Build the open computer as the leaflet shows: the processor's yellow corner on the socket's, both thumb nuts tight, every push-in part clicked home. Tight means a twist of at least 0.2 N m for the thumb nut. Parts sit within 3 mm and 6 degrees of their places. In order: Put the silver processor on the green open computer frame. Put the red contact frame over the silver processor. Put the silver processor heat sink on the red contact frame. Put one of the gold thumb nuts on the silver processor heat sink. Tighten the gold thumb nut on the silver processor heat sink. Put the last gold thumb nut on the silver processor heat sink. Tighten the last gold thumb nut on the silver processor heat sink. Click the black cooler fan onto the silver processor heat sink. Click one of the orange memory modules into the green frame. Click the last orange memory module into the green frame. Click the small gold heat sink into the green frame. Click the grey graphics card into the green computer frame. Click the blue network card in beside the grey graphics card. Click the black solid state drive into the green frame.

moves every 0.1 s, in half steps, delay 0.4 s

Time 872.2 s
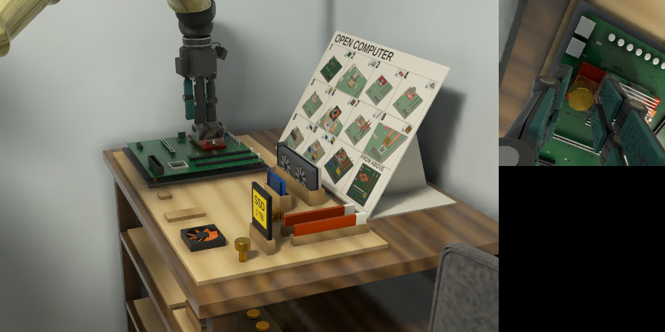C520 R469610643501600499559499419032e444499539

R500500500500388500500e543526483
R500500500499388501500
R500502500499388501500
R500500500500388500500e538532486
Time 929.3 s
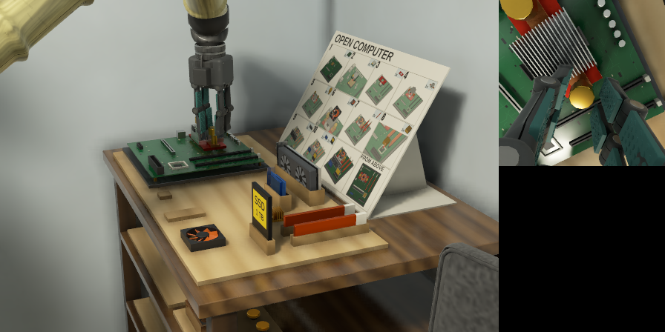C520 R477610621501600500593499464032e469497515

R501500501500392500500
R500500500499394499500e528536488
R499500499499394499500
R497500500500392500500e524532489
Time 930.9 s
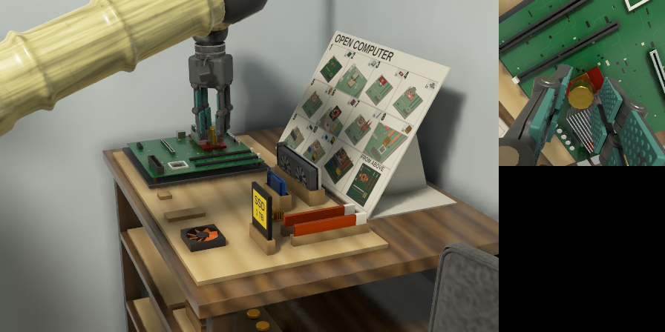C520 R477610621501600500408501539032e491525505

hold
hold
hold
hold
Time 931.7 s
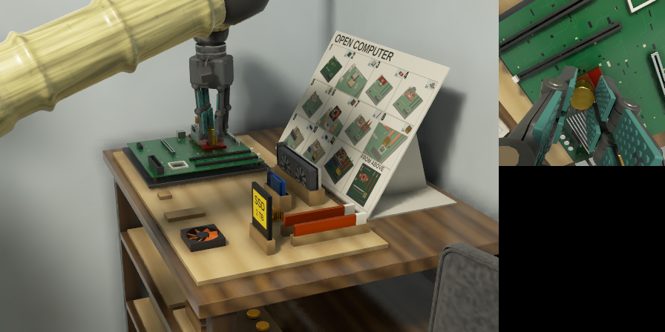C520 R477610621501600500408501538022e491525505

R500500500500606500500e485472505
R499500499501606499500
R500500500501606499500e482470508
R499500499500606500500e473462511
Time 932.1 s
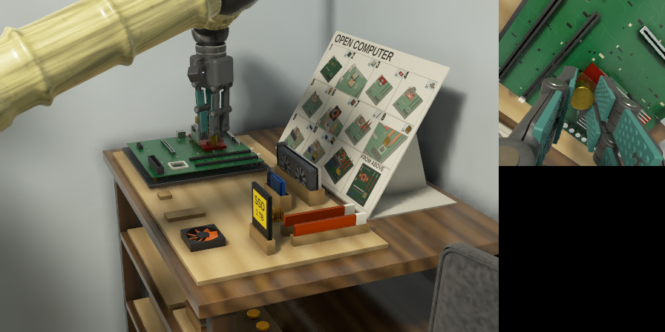C520 R477610621501600500433501575022e489522506

R499500499500606500500e455440518
R500500500500608500500
R500500500499610499500
R500500500499610499500e460460520
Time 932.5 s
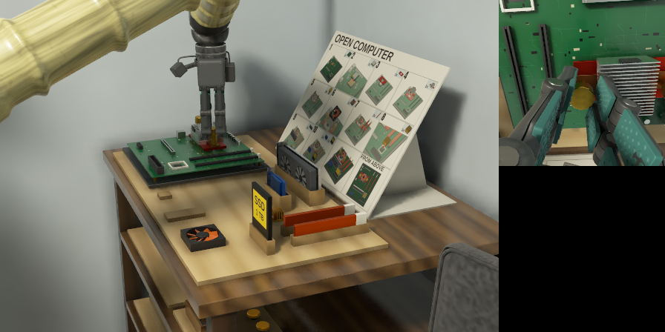C520 R477610621501600500508500600022e485515507

R500500500500612500500
R500500500499614499500
R500500500499614499500e451462523
R500500500499616499500
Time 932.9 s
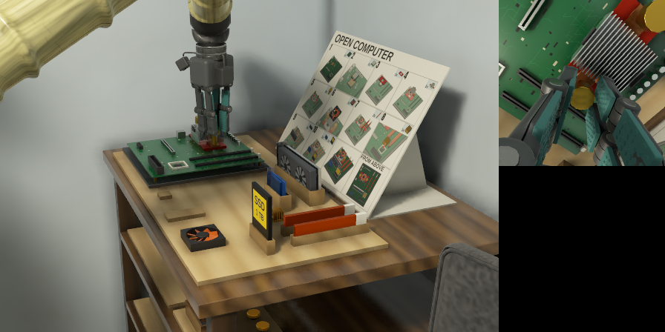C520 R477611621500600500578500563022e477504511

R501500499500618497500e444464527
R500500500500618497500
R500500500499616499500
R501500499499616499500
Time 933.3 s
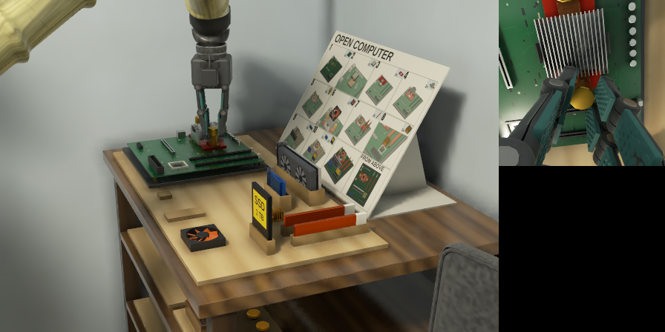C520 R477611621500600500596500472022e465495517

R501500499500616497500e432476534
R501500499500610497500
R501500499499598499500
R501500499499590499500e451490525
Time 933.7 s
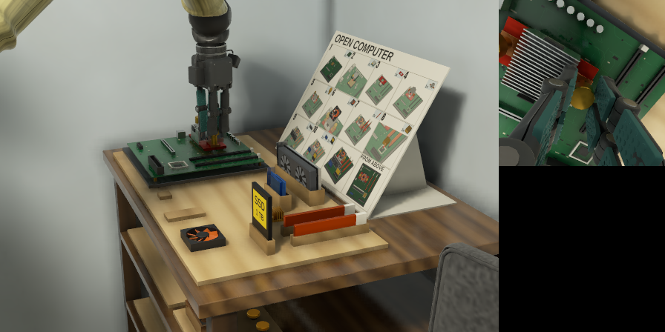C520 R477611621500600500548500412022e455489522

R501500499500598497500e454494525
R501500499500606497500
R501500499499586499500
R501500499499558499500
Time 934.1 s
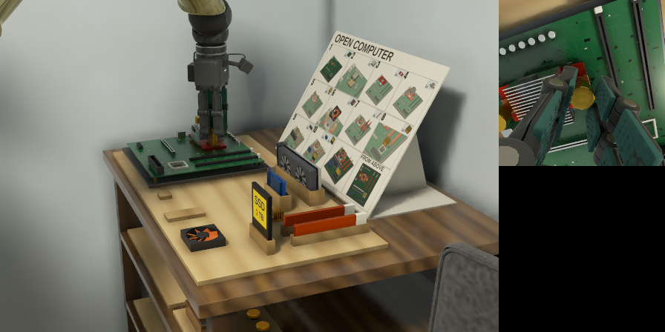C520 R477611621500600500469500405022e442485529

R500500500500482500500
hold
hold
hold
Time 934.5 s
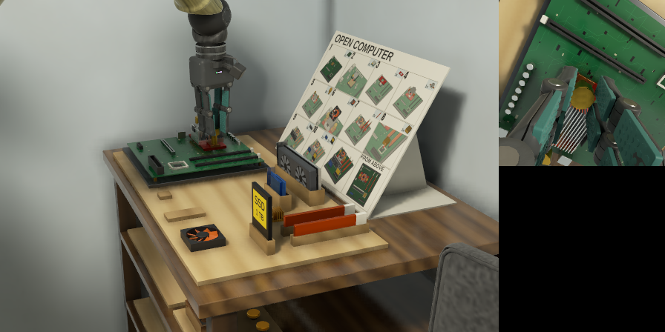C520 R477611621500600500415500447022e431484534

R500500500500498500500
R500500500500514500500
R500500500500552500500e473500513
R500500500500568500500
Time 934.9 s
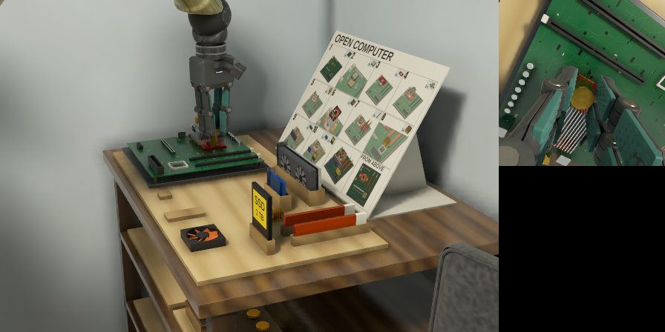C520 R477611621500600500419500441022e432484534

R500500500501544499500
hold
hold
R500500500500524500500
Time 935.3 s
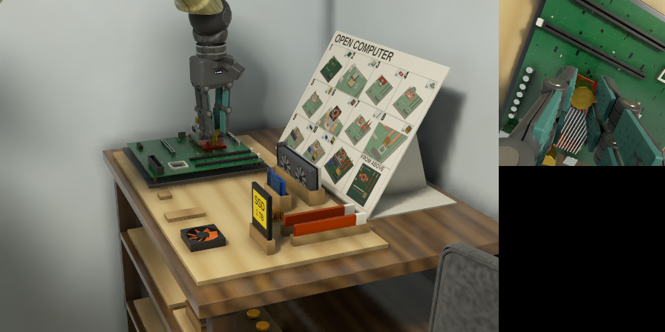C520 R477611621500600500408500461022e428484536

R500500500500544500500
R500500500499534499500
hold
hold
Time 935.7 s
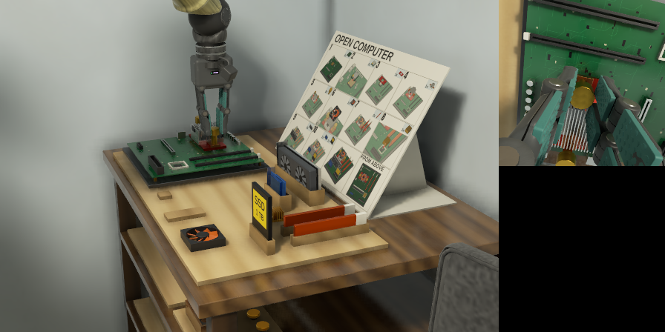C520 R477611621500600500404500472021e427484537

R501500499500524500500
R501500499500544500500
R500500500501534499500
hold
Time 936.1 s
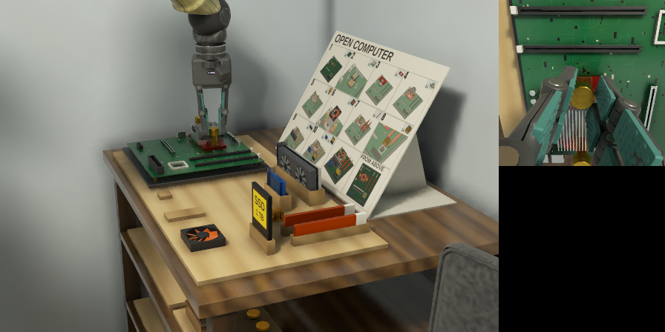C520 R477611621500600500400500493022e423485539

R500500500500504500500
hold
hold
R500500500500502500510
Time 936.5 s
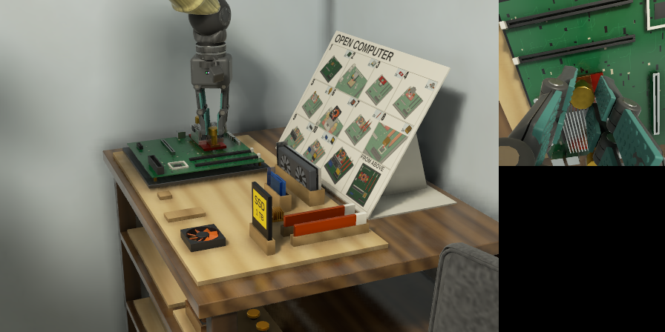C520 R477611621500600500401500513022e419485541

R500500500500502500508
hold
hold
R500496500
R500478500500498500500
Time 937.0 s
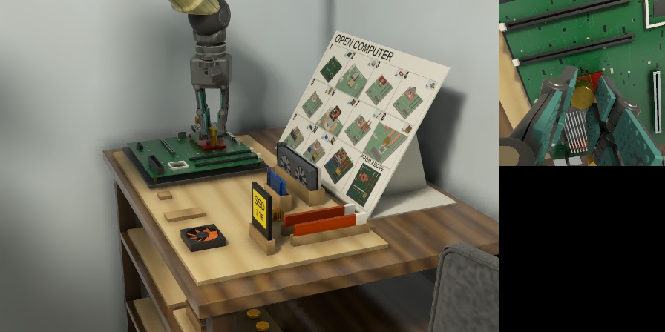C520 R477611621500600500401500514028e419485541

R500460494500492500500e502478480
R499458477500474500500e512466464
R500470456500456500500e523460453
R500486439500436500500e537456441
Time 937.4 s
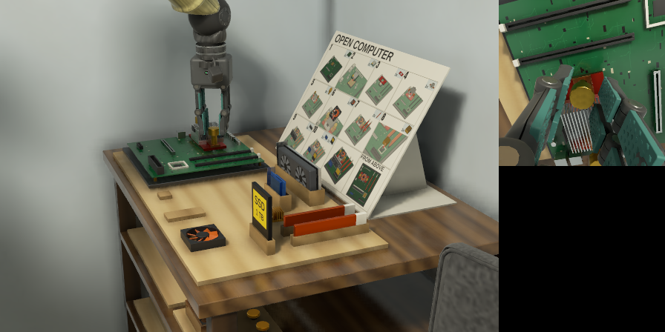C520 R477610621500600500401500514030e419485541

R499500425497422500500e550458432
R498506421497418500500
R499508422499416501500
R499508422499416501500
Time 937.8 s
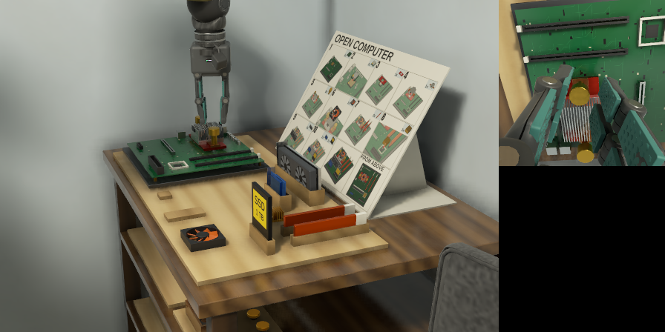C520 R477603614500600500401501489030e423476530

R501508421499418501500e563480419
R499508419499418501500e566484416
R498508421500416500500e563488416
R499508422499416499500e561492415
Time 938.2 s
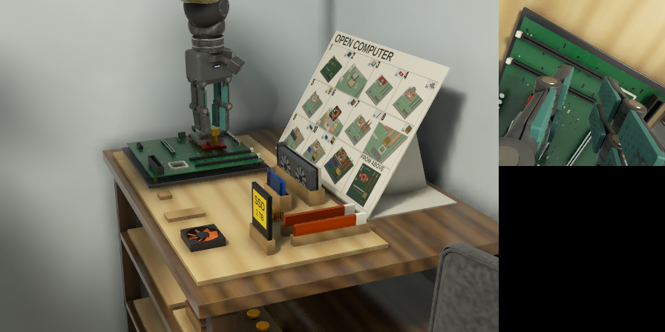C520 R477604597500600500426500433030e435469514

R498508421497416500500e561498415
R501508421499418501500e560502413
R501508421499418501500e557506411
R498510421497416500500e556512409
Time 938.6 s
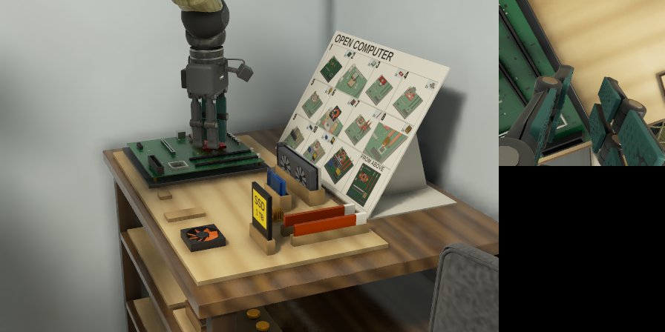C520 R477606580501600501481501402030e449466495

R498508421499416499500e555516407
R499508422500418500500e553520404
R498508421499418501500e551524402
R498508421497418500500e548530402
